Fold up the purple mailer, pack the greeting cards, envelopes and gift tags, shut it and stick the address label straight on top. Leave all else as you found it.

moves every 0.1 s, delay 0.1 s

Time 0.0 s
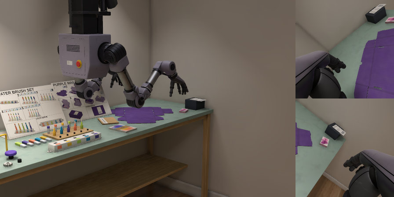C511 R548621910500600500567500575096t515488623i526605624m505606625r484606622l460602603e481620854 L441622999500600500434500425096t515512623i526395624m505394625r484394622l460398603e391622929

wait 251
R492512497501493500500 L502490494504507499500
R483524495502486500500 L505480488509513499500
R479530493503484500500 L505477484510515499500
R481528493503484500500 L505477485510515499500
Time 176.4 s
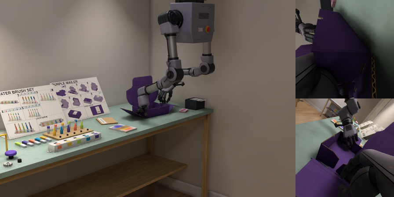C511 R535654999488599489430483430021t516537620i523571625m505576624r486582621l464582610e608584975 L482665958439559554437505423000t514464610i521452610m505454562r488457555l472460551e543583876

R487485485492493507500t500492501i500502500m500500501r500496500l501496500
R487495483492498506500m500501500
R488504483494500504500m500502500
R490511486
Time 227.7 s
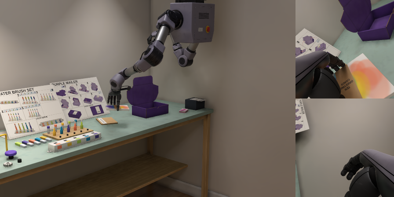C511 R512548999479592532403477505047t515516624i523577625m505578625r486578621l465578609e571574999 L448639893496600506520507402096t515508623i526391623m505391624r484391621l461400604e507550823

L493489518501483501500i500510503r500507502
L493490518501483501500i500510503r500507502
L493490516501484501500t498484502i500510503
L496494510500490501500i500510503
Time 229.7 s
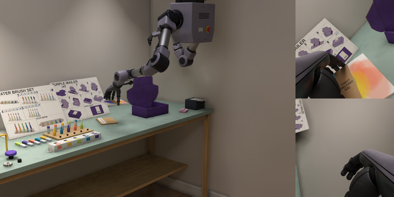C511 R514547999480592532403477506047t515516624i523577625m505578625r486578621l465578609e573573999 L445633903493600506549508413096t515509623i526391623m505391624r484391621l461400604e517560829

Li501509503r500509503 B471514453
Li501509503r500509503 B466517445
Li501509503r500509503 B461520436
Li501509503r500511503 B458522431
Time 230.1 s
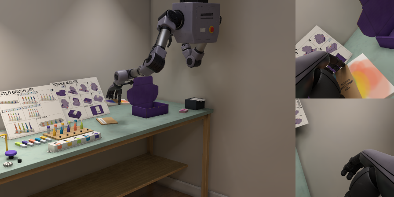C511 R537547999484592535405477519047t515516624i523577625m505578625r486578621l465578609e588573988 L448633909494600507536508407096t515509623i526391623m505391624r484391621l461400604e509560825

Li501509502r500511503 B455524426
Li501508502r500511503 B455525425
Li501508502r500510502 B455524426
Lt499484502i501508503r500510502 B456523427
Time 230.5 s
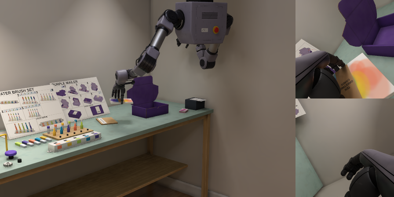C511 R573548999492592537411477540047t515516624i523577625m505578625r486578621l465578609e610573963 L455633916496600508515508401096t515509623i526391623m505391624r484392622l461400604e496560821

Li501509503r500510502 B458522430
Li501509503r500510503 B462520437
Li501508502r500510503 B467517446
Li501508502r500510503 B472514454
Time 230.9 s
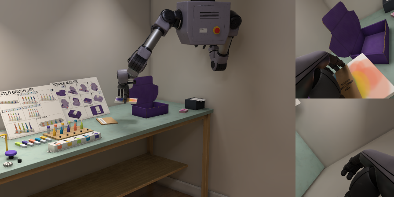C511 R602548999500592538422476557047t515516624i523577625m505578625r486578621l465578609e624573935 L463633921498600508494508401096t515509623i526391623m505391624r484392621l461400604e483560820

Li501508503r500510502 B480510466
Li501508503r500510502 B487507478
Li501509503r500510502 B494503490
Li501508502r500510503 B496500490
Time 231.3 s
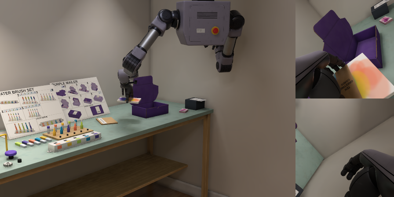C511 R616548997505592538429476566047t515516624i523577625m505578625r486578621l465578609e629573919 L468633924499600509483508402096t515509623i526391623m505391624r484392621l461400604e476560821

Li501508502m500505500r500510503 B493498477
Li501508502r500510503 B486497459
Lt498484502i501508503r500510502 B481496446
Li501508503r500510502 B480496442
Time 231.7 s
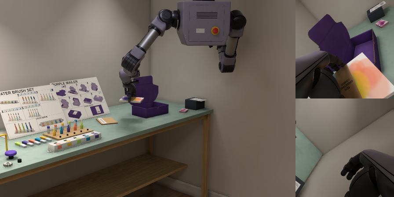C511 R627547991507592537433477571047t515516624i523577625m505578625r486578621l465578609e634573913 L473633929499600509476508403096t515509623i526391622m505391623r484392622l461400604e475560825

Li501509503r500510502 B482497447
Li501508503r500510503 B485498457
Lt499484502i501508503r500510503 B491499474
Li501508503r500510503
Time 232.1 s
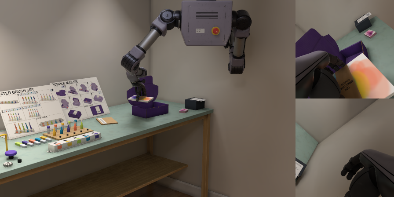C511 R650548974513592536446477581047t515516624i523577625m505578625r486578621l465578609e645573896 L489633937501600509461508408096t514509623i526391623m505391623r484392621l461400604e474560835

Li501508502r500511502
Li501508502r500511502
Li501508502r500510502
Li501508503r500510503
